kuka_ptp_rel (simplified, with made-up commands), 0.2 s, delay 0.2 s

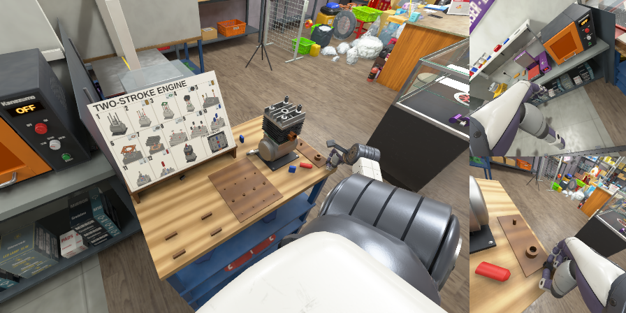R joints -16 29 60 75 38 -53 9, 255 -753 2, 24 10 -97, 40 -92 0, 5, tips 18 32 107, 18 61 108, 6 44 74, -10 40 66, -21 39 59. L joints -7 88 55 110 93 -100 19, 394 467 515, 0 0 -100, -100 0 0, 96, tips 15 12 123, 21 -106 124, 4 -106 125, -13 -107 122, -28 -104 102. Torso joints 773. Base. Head -44 47. Camera 107 -55 685, 49 -48 -73, -70 -72 0

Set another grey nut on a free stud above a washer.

R: GRIP(1.1)
R: SET_thumb({thumb_x -0.1, thumb_y -1.5, thumb_z -0.8})
R: SET_index({index_x -0.1, index_y 0.5, index_z -0.7})
